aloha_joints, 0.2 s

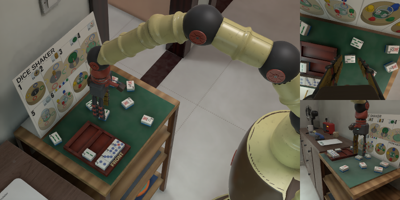R joints -4 40 25 69 0 45 -1, 723 55 64, 0 0 -100, 10 -100 0, 54. Torso joints 252. Camera 197 887 1396, 23 -56 -79, -90 -42 4
[-0.077, 0.704, 0.441, 1.208, 0.004, 0.779, -0.024, 0.41, 0.252]

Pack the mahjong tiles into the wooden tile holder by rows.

[-0.077, 0.720, 0.441, 1.198, 0.003, 0.775, -0.021, 0.41, 0.252]
